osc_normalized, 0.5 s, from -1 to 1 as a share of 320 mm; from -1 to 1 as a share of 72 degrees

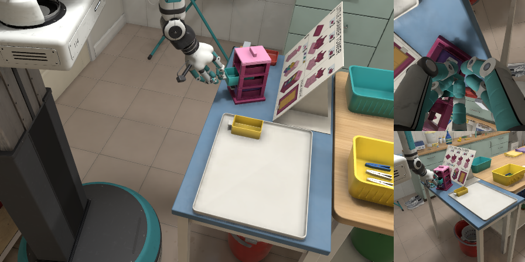R 490 264 95, 55 16 -82, -3 98 17, 17, tips 0 -17 147, 16 -5 147, 10 14 147, -9 13 147, -16 -5 147. Base. Camera 464 -726 830, -2 70 -71, 100 6 3

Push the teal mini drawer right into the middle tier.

[0.100, 0.028, -0.013, 0.000, 0.000, 0.000, 1.00, 0.000, 0.015, -0.007, -0.019, 0.005, -0.011, -0.012, -0.016, -0.010, 0.011, -0.017, -0.012, 0.018, 0.007, -0.011, 0.000, 0.000, 0.000]
